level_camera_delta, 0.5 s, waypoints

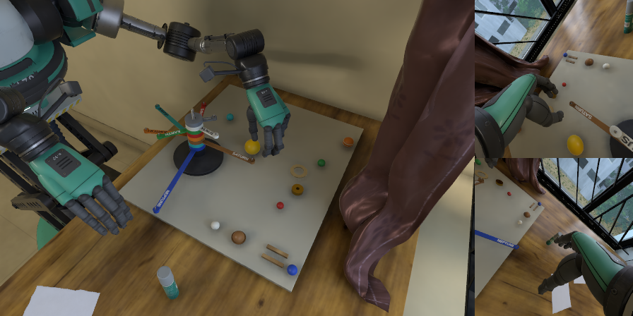R -248 470 317, 0 100 0, 86 0 -50, 96, tips 15 -12 123, 21 106 124, 4 106 125, -13 107 122, -28 104 102. L 56 505 508, -1 100 2, -53 -2 85, 39, tips 15 -20 124, 24 -74 125, 6 -74 125, -10 -40 66, -21 -39 59. Base. Camera 641, 0 74 68, 100 0 0

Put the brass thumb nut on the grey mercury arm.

R500500500500500500500 L595581455499511499499t500500500i500500500m500500500r500500500l500500500 B500500500
